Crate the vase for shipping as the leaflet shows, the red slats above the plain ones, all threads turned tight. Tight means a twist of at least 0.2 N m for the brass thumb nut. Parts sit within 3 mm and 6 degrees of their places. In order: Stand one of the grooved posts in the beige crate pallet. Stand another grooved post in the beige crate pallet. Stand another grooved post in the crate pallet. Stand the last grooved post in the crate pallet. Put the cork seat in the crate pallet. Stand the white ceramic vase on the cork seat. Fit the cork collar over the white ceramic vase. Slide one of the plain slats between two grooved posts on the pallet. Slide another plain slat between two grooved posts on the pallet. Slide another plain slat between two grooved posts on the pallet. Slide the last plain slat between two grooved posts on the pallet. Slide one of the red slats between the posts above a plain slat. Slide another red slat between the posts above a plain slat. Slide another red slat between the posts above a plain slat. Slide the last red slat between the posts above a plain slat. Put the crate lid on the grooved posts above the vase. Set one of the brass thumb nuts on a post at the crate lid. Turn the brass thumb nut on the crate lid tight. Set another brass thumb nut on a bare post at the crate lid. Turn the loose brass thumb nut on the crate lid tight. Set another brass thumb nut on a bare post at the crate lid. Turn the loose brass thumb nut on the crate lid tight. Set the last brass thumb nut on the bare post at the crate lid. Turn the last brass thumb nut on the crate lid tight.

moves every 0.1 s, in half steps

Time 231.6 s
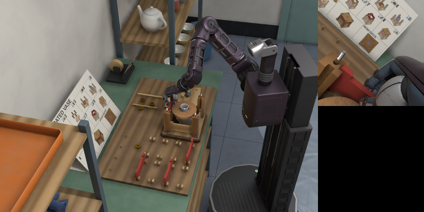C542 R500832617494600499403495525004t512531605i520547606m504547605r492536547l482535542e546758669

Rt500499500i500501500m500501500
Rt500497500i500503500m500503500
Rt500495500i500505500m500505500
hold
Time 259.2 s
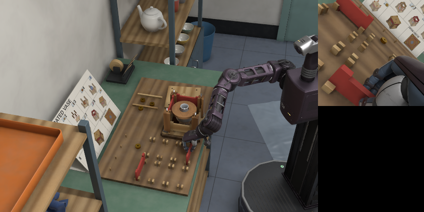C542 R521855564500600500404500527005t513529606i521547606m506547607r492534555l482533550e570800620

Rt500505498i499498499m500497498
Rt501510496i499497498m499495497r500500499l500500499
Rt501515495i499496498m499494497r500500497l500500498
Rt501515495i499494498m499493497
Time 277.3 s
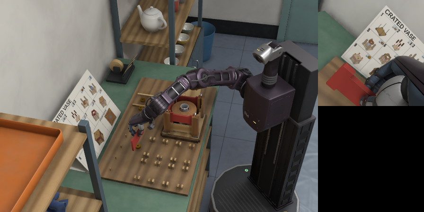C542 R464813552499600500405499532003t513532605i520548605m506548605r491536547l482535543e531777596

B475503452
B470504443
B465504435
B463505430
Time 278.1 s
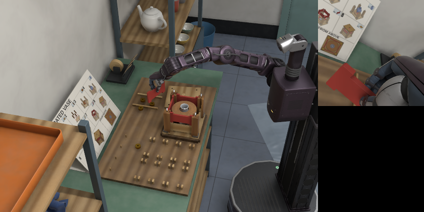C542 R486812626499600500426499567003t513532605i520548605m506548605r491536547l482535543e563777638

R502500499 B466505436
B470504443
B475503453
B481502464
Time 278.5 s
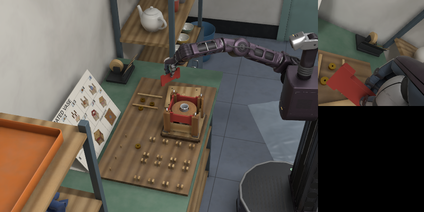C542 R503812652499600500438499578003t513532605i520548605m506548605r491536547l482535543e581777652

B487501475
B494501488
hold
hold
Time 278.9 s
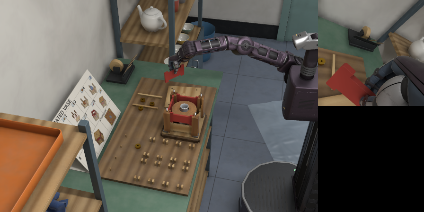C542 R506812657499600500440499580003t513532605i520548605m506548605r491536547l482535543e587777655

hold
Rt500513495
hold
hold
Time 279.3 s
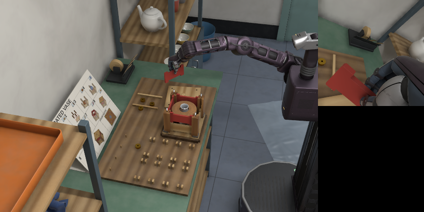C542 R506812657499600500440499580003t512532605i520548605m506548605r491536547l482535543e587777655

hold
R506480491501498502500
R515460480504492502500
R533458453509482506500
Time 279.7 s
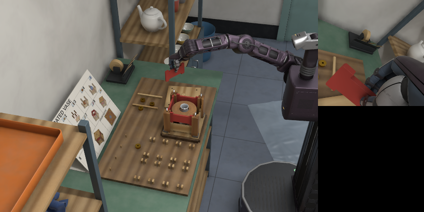C542 R508808654498600502437497578003t512532605i520548605m506548605r491536547l482535543e588774655

R548466425512472511500
R560480411515466514500
R562492410513466515500
R552502424511472512500e536460502
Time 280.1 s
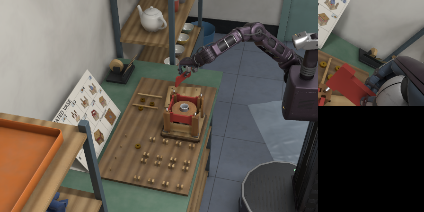C542 R519804637486598511422483561003t512532605i520548605m506548605r491536547l482535543e599759656

R537504442509478509500e521480505
R530504452506482508500
R531504454504482509500
R542508438506476513500
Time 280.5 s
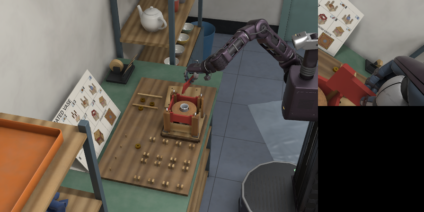C542 R525805627478597513416474548003t512532605i520548605m506548605r491536547l482535543e603755656

R554510420509470516500e517484493
R559514414509466516500e508492494
R554520420506468515500e499502496
R539524441504476512500e489512498
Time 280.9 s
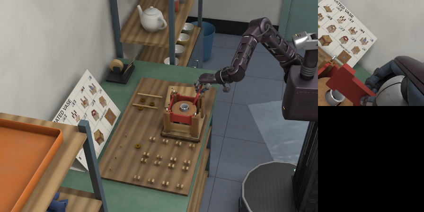C542 R536809610464592512411462527003t512532605i520548605m506548605r491536547l482535543e605753654

R525526463503486508500t502512496e480518502
R512530482501494504500e477520502
R505534494e476522504
R502522499e483516504
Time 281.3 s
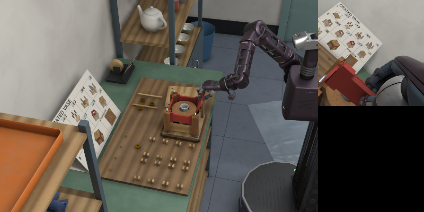C542 R538815607461591511412459523003t513532605i520548605m506548605r491536547l482535543e601757654

R500508500
hold
hold
R500506500502498499500
R500512500503498500500
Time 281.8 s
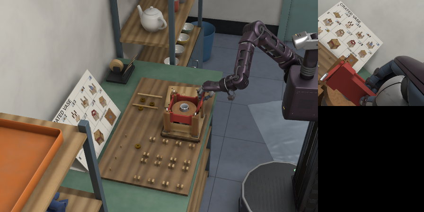C542 R538816607461591511411459522003t513532605i520548605m506548605r491536547l482535543e600758655

R500512500
R502510499
R502508499
R504506499
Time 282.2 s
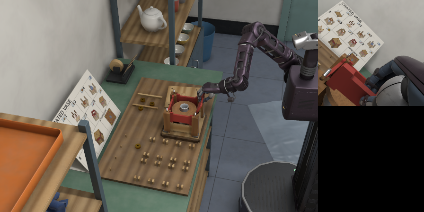C542 R537818607460591511411459521003t513532605i520548605m506548605r491536547l482535543e599759655

R504504499
R504502499499500498500
R497500500497500485500
R490498502495500472500
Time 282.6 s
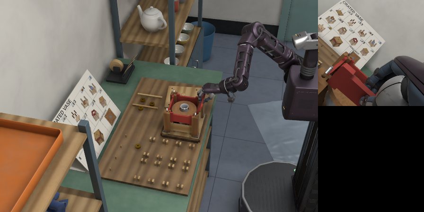C542 R538819607464593511410462522003t513532605i520548605m506548605r491536547l482535543e599759655

R483496504492502464500
R482496503492500464500
R484500502493500466500
R486500500495500469500
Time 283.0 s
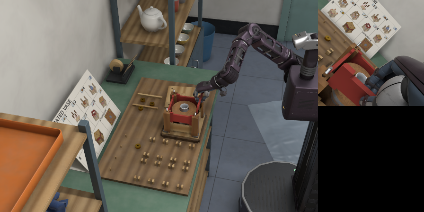C542 R535819608489599506404488524003t513532605i520548605m506548605r491536547l482535543e595764659

R490500497497500482500t500512496e495508489
R495500496e502496486
R500502497498500501500e507490493
R503504500496500501500e506492501
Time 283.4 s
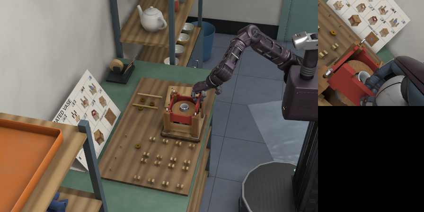C542 R534819608497600504403496524003t513532605i520548605m506548605r491536547l482535543e595764657

R502508503496500501500e503496505
R502508503497500502500
R501504502498500501500
hold
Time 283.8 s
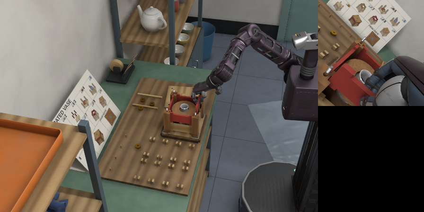C542 R534821608496600501403496524003t513532605i520548605m506548605r491536547l482535543e595764658

hold
hold
R502514499
R500530497
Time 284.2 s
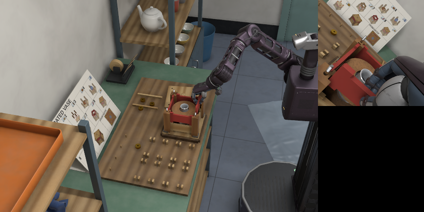C542 R534823608496600501403496524003t513532605i520548605m506548605r491536547l482535543e595764658

R500542497499500498500
R500546497
R502538499499500498500
R503528498t500510497i499496499m499495498
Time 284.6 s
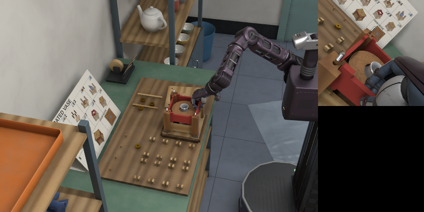C542 R533831608498600501403498524004t513532605i520548605m506548605r491536547l482535543e592768658

R502514499t500503499i500499499m500498499
Rt500499500i500501500m500501500
Rt500497500i500503500m500503500
Rt500496500i500505500m500505500
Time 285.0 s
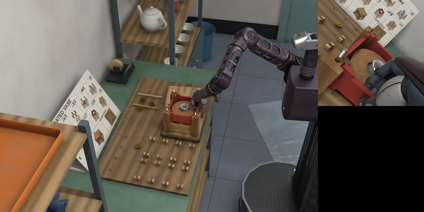C542 R533832608498600501403498524008t512529605i520550605m506550605r491536547l482535543e592769658

hold
Rt500497500i500501500m500502500r500500501l500499502
Rr500498505l501498503
Rr500499504l501498504
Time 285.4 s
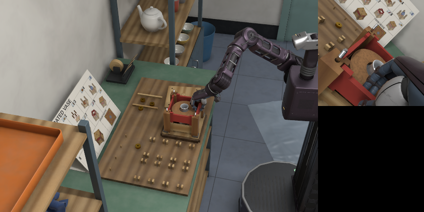C542 R533832608498600501403498524014t512526605i520553605m506553606r491534550l482533545e592769658

Rl500499502
Rr500500502l500500501
Rl500500501
Rr500500502
Rl500500501
R503488498r500500502l500500501
R502468499l501500501e510484498
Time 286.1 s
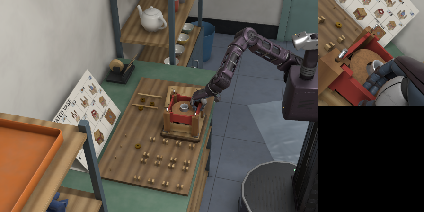C542 R533832608498600501403498524014t512526605i520552605m506553606r491534554l482533548e592768658

R502446499l501500501
R502430499500500497500l501500501
R502430499499500496500l500500501
R502444499l500500501
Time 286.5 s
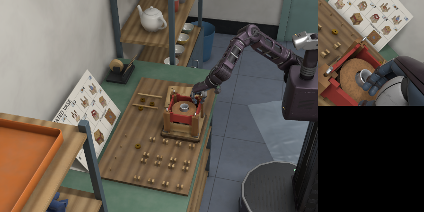C542 R534819608499600500403499524014t512526605i520552605m506553606r491534555l482533549e595764658

R502466499
hold
hold
hold
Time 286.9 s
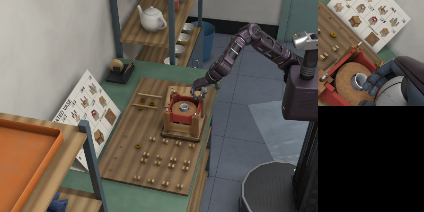C542 R534815608500600500403500524014t512526605i520552605m506553606r491534555l482533550e596763658

R497492510500498500500t500495499i500505500m500505499
R494488523500492500500t500486500i500514501m500514500
R488496550500484500500t500487500i500513500e506500550
R483510573500478500500
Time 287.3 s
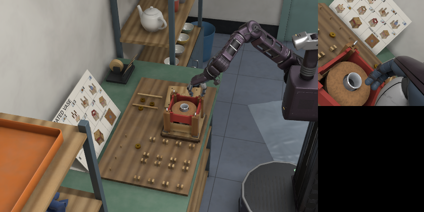C542 R532814615500600500401500516039t512514605i520565605m506566606r491534555l482533550e596763664

R477522592500474500500
R476530598500470500500
R478528587500474500500
R483522566500480500500
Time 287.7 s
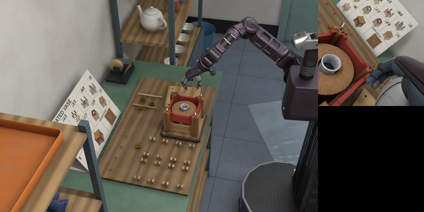C542 R527819634500600500400500497042t512512605i520566605m506567606r491534555l482533550e597769682

R489518547500484500500e506520540
R490516539500486500500
R487520551500484500500
R482530571500480500500
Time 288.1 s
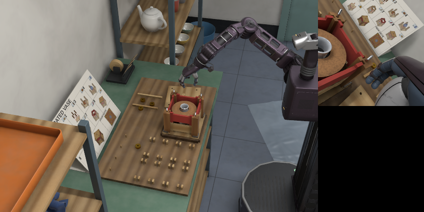C542 R524824645500600500401500486042t512512605i520566605m506567606r491534555l482533550e598775691

R477542589500474500500
R475554596500470500500
R478564587503474500500e504560544
R484570568503478500500e502554530
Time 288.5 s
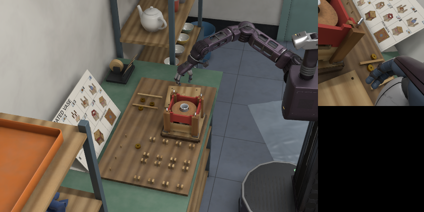C542 R519836663500600500406500467042t512512605i520566605m506567606r491534555l482533550e599787702

R492574537e498546518
R498574514500494500500e495540511
R502562499e496528505
R502544496
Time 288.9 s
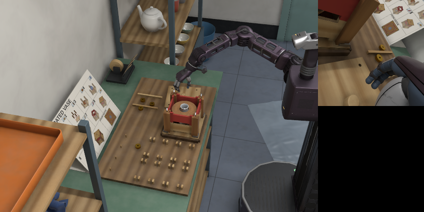C542 R518851667501600500407501463042t512512605i520566605m506567606r491534555l482533550e599796705

R502524496
hold
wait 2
R502498499
R502500499
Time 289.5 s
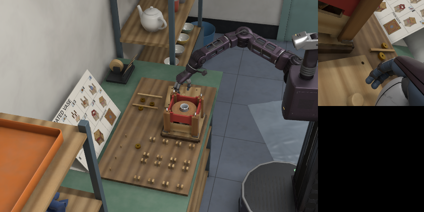C542 R518852667500600500407501463042t512512605i520566605m506567606r491534555l482533550e598797705

R502516499500502503500
R500534497
R500542497
R500538497
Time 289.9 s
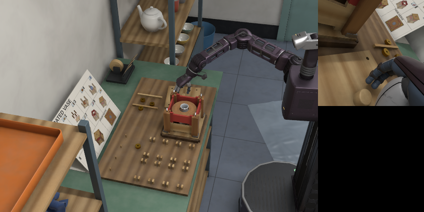C542 R518859667499600500407499464042t512512605i520566605m506567606r491534555l482533550e598800705

R500520497
hold
hold
R502498499t500507500i500494500m500494500
Rt500513500i500488500m500487500
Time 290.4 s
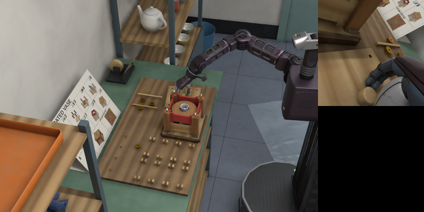C542 R518860667499600500407499464035t512515605i520563605m506563606r491534555l482533550e598801705

Rt500513500i500488500m500487500
Rt500503499i500499500m499498499
Rt501509497i499497499m499497498r500500499l500500499
Rt502517495i499493498m499493497r500500497l501500498
Rt502521492i499490497m500490496
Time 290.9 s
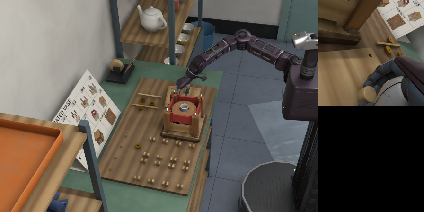C542 R518860667499600500407499464018t513525604i520556605m505555604r491534554l482533549e598801705

Rt502519493i499490497l501500498
Rt502520493i499489497m500491497r500500498l501500498
Rt502519493r500500498
Rr500500498l500500498
Ri498490497r500500498l500500498
hold
Rr500501498l500501498
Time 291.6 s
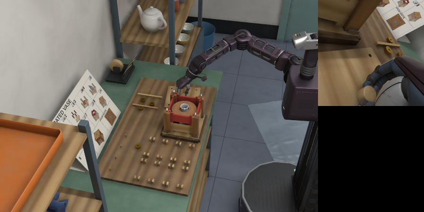C542 R518860667499600500407499464016t513526604i520555605m505554605r492534549l482533544e598801705

hold
R500498497
hold
Rm500491496r500501499l500501499
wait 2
R502480496
R502458496
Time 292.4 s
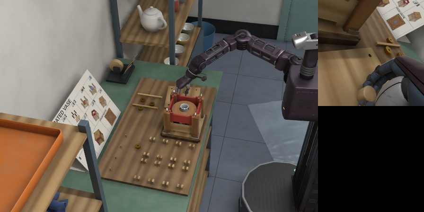C542 R518859667499600500407499464016t513526604i520555605m505554605r492536547l482535543e598800705

R503434498e507466500
R503418498e509460499
R502400499e509456496
R502390499e510454493
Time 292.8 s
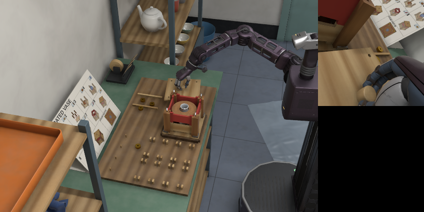C542 R518843667499600500407499464016t513526604i520555605m505554605r492536547l482535543e599793705

R503390498
R503398498
R502422496
R502448496
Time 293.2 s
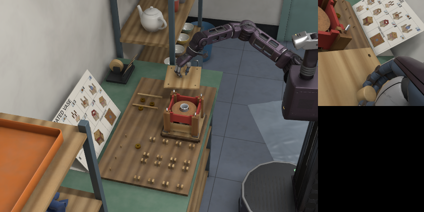C542 R518823667499600500407499464016t513526604i520555605m505554605r492536547l482535543e601785702

R500474497
hold
hold
R503498498
hold
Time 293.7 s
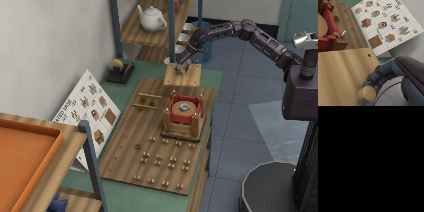C542 R518820667499600500407499464016t513526604i520555605m505554605r492536547l482535543e601784702

R501486494
R501468487
R501456467500502500500
R503456442500506500500e492466464
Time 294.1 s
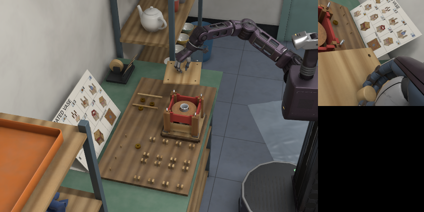C542 R518814663499600500406499465016t513526604i520555605m505554605r492536547l482535543e600782699

R501466421500506500500e488466455
R501478411501506502500e483472451
R500486410501506502500e482478449
R502492408500506500500e481480445
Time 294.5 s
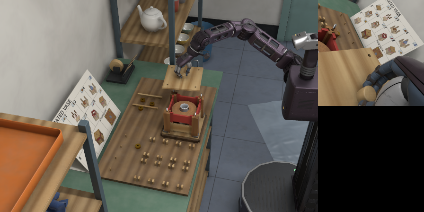C542 R517810645499600500405499469016t513526604i520555605m505554605r492536547l482535543e597776689

R502496408500506500500e481482442
R502498406500506500500
R501498407498506501500
R501498407498508501500
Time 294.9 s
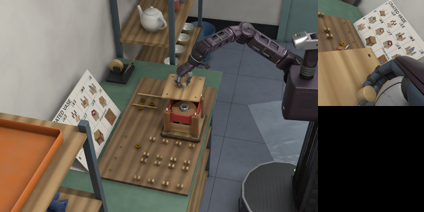C542 R517810626499600500404499473016t513526604i520555605m505554605r492536547l482535543e592773677

R502500416501506502500
R502502430501504502500
R503510452e495498462
R501518477498502501500
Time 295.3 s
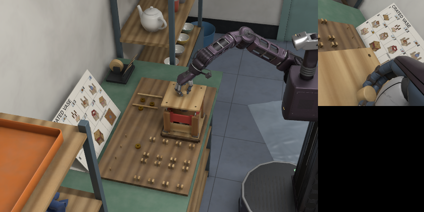C542 R517812613499600500403499476016t513526604i520555605m505554605r492536547l482535543e590772665

R503516493
R503510500
hold
hold
hold
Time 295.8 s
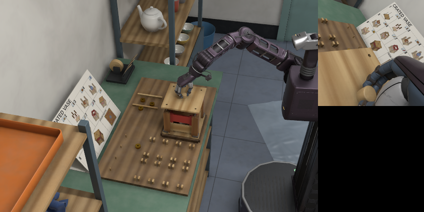C542 R517814613499600500403499477016t513526604i520555605m505554605r492536547l482535543e590773665

R503506498502500499500
R503516498
R503520498
R502518499
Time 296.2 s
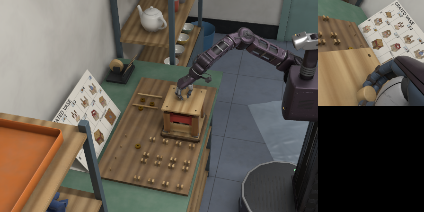C542 R517817613499600500403499477016t513526604i520555605m505554605r492536547l482535543e589774666

hold
hold
hold
R502506499
R502512499500500503500
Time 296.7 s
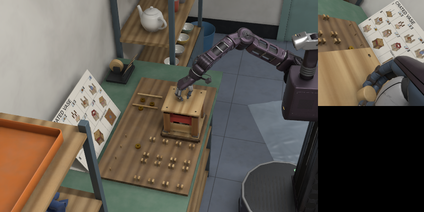C542 R517819613499600500403499477016t513526604i520555605m505554605r492536547l482535543e589774666

R499512498
R499508498
hold
R502500496
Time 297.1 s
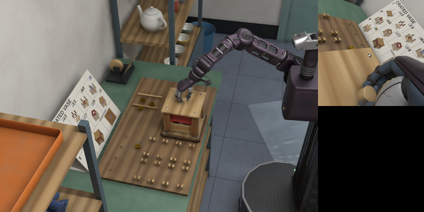C542 R517821613498600500403498477016t513526604i520555605m505554605r492536547l482535543e589775666

hold
R505500497
R506500498
hold
R501496502
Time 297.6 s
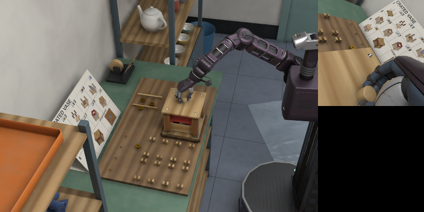C542 R517821613498600500403498477016t513526604i520555605m505554605r492536547l482535543e589775667

hold
R500498500
hold
R500502497
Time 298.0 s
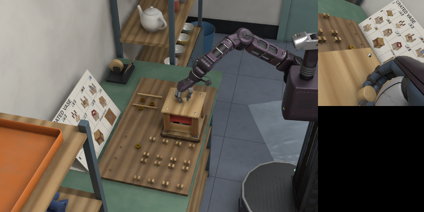C542 R517821613498600500403498477016t513526604i520555605m505554605r492536547l482535543e589775667

R502506496
R502508496
R503506498
hold
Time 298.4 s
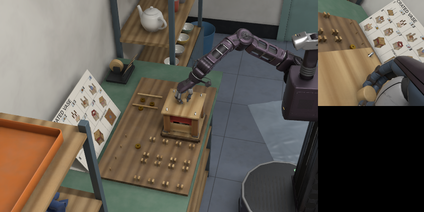C542 R517823613498600500403498477016t513526604i520555605m505554605r492536547l482535543e588776667

R502500499
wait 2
Rt501514495i498492497m500493497
Rt500505499i499497499m500498499
Rt500499500i500501500m500501500
Rt500497500i500503500m500503500
Rt500496500i500505500m500505500
